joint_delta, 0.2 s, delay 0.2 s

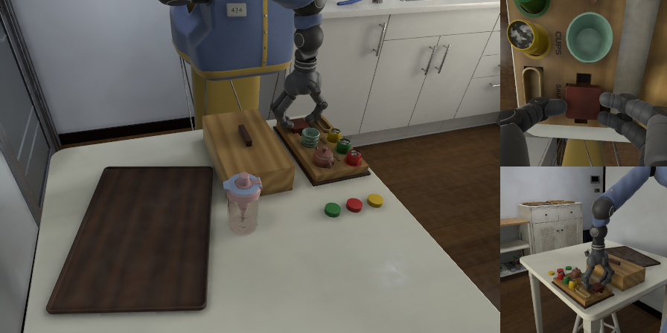R joints 118 17 -115 128 -61 11 -70, 542 22 46, 0 1 -100, -3 -100 -1, 45, tips 0 -36 159, 15 32 160, -15 32 160. Torso joints 503. Camera 1389 -462 636, -73 29 -62, 34 94 3

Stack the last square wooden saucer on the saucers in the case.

R498499499500500497500504t500498504i500503501m500503501
